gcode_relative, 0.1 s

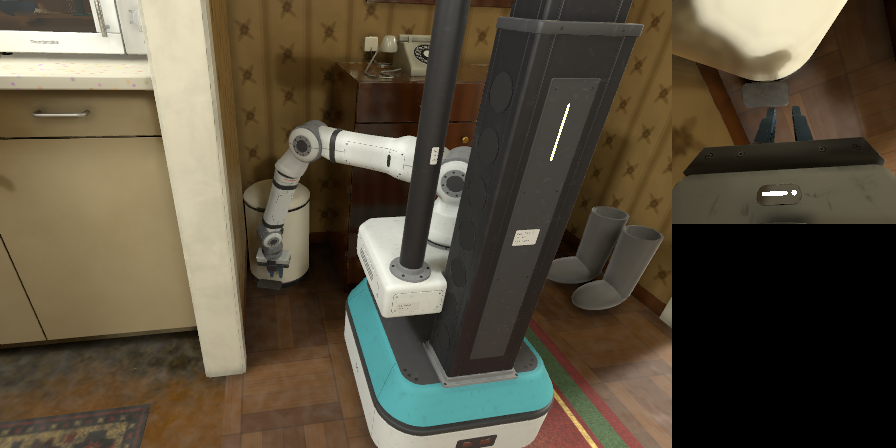R 454 429 119, 30 -8 -95, -27 -96 0, 23. Camera -738 451 1010, 85 -17 -50, -17 -98 4

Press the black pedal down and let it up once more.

G91 G1 X-12.9 Y-7.1 Z17.5 A-0.8 B0.7 C0.7 S58.3
